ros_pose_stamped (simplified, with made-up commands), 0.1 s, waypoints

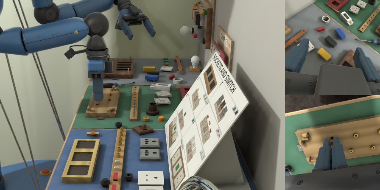R 350 -189 44, 0 0 -100, 1 100 0, 7. L 485 239 152, 44 -69 -57, -85 -53 0, 94. Base. Camera 483 -1483 510, 0 94 -34, 100 0 1
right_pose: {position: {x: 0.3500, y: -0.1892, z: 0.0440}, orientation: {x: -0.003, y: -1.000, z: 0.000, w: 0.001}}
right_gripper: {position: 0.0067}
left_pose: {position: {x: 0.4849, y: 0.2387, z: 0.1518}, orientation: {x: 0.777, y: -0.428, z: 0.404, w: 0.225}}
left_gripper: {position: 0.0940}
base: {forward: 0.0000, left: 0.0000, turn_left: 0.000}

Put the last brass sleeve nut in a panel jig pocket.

right_pose: {position: {x: 0.3501, y: -0.1891, z: 0.0434}, orientation: {x: -0.005, y: -1.000, z: 0.001, w: -0.001}}
right_gripper: {position: 0.0000}
left_pose: {position: {x: 0.4846, y: 0.2387, z: 0.1518}, orientation: {x: 0.777, y: -0.427, z: 0.404, w: 0.225}}
base: {forward: 0.0003, left: 0.0005, turn_left: 0.000}
